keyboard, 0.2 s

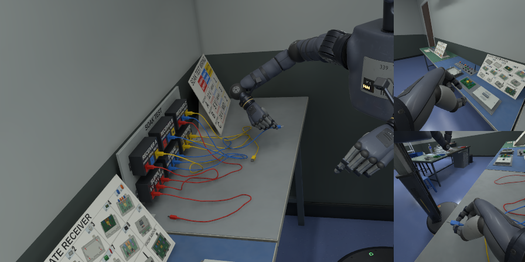R 208 861 1760, 67 74 -1, -5 3 -100, 1, tips 16 36 123, 16 58 124, 7 45 63, -10 42 56, -22 42 51. L 251 569 903, -61 75 27, 59 21 78, 11, tips 15 -28 124, 15 -65 126, 6 -43 74, -10 -40 66, -22 -39 59. Base. Camera 953, -6 43 90, 99 15 0

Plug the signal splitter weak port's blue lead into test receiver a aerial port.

R> a9 r20 s6 i1 e8 x1
